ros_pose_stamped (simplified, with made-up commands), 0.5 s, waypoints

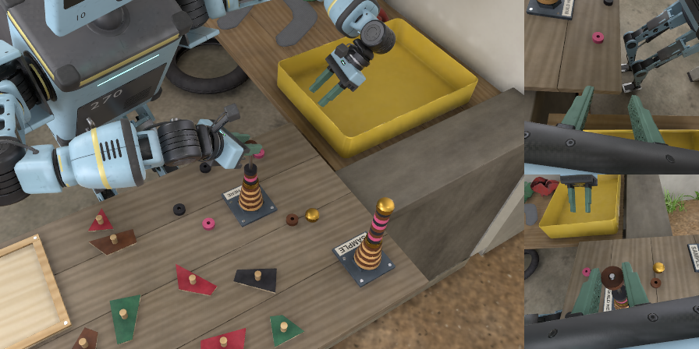R 532 66 231, 0 80 -59, 100 0 0, 28. L 443 389 116, -27 -65 -71, -93 37 1, 48. Base. Camera 1081 -412 1033, -46 43 -78, 67 74 1
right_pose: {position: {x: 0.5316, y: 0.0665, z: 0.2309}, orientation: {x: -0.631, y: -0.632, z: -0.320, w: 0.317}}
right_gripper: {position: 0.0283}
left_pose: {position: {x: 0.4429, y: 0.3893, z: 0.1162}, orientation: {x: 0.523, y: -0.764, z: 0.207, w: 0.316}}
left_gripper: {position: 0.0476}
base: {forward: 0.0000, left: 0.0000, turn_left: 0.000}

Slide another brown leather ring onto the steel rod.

right_pose: {position: {x: 0.5315, y: 0.0661, z: 0.2285}, orientation: {x: -0.632, y: -0.632, z: -0.318, w: 0.316}}
right_gripper: {position: 0.0193}
left_pose: {position: {x: 0.4429, y: 0.3896, z: 0.1160}, orientation: {x: 0.523, y: -0.764, z: 0.207, w: 0.317}}
